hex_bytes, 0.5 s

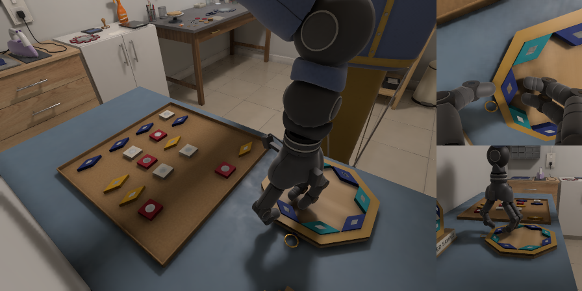R 126 439 301, 0 100 0, 86 0 52, 43, tips 0 -34 159, 15 32 160, -15 32 160. Camera 461, -3 64 77, 100 5 0

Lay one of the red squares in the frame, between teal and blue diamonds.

86E7DF70380D8248ACB75800800800800800800800800800
